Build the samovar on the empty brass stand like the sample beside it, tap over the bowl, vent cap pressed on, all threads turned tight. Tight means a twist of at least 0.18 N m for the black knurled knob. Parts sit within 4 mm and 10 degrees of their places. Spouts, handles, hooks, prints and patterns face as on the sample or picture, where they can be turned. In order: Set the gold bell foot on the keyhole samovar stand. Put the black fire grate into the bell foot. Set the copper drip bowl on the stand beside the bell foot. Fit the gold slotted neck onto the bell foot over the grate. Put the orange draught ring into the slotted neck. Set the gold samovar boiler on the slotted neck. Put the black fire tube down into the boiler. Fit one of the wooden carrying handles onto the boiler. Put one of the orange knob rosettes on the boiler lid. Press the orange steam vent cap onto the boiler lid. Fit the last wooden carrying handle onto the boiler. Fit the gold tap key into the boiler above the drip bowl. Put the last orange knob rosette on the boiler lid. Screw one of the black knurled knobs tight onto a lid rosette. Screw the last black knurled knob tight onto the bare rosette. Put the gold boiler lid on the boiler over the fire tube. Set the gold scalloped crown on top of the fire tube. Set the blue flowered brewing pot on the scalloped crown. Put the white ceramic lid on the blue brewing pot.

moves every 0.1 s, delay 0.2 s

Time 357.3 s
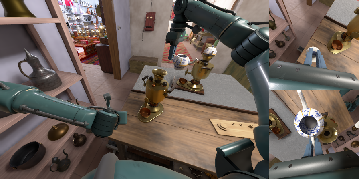C537 R551541376500600501432501426007e584515315 L478599324500575567600500501013e408531290 E486538

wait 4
R496500500
R490500500
R482501500499499500500
R474501501
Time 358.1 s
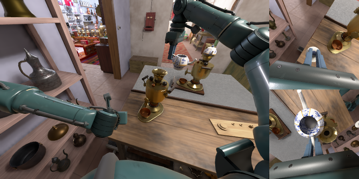C537 R549542376499600501432500426007e583515315 L478599325499575567600500501013e408531290 E486538

R466502501
R462503501500499500500
R465504501
R471506501e479499505
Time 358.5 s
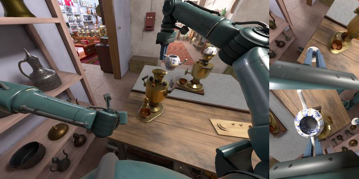C537 R535543377499600500433500425007e574515319 L478599325499575567600500501013e408531290 E486538

R481509500e489500502
R491510500
R497510500
R500509500
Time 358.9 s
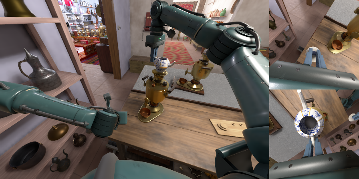C537 R526547377499600500434500425007e568515320 L478598325500575567600500501013e408531290 E486538

R500508499
R500507500
R501510500
R501512500
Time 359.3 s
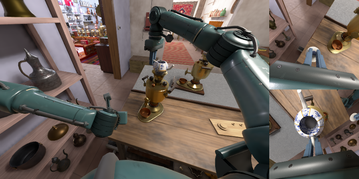C537 R526550377499600500434500425007e570517320 L478598325500575567600500501013e408531290 E486538

R501508500
hold
hold
R500501500499499500510
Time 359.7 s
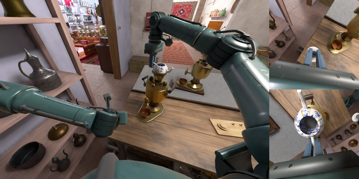C537 R526554377499600500434500425007e571519321 L478598325500575567600500501013e408531290 E486538

R500501500499500500509
hold
R500500500500500500500
R500497500
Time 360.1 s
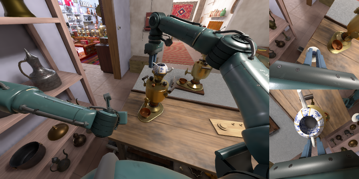C537 R526554377499600499434499425016e570519321 L478598325500575567600500501013e408531290 E486538

R500492500
R500485500
R500479499
R500476499
